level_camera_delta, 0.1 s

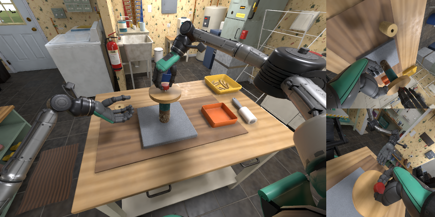R 14 294 480, 0 100 -1, -89 0 -46, 30, tips 15 24 124, 21 69 125, 4 70 126, -12 64 122, -27 66 109. L -140 331 400, 86 -3 50, 4 -99 -11, 42, tips 15 -18 124, 21 -75 125, 4 -76 126, -12 -76 122, -27 -78 109. Base. Head -19 40. Camera 553, 1 67 74, 100 -1 0

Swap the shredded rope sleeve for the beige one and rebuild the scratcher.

R500498501500500499485t499512497i499493498m500494498r500500500l500500500 L500500501500500500499t500500500i500501500m500500500r500500500l500499500 B500500500 E500500
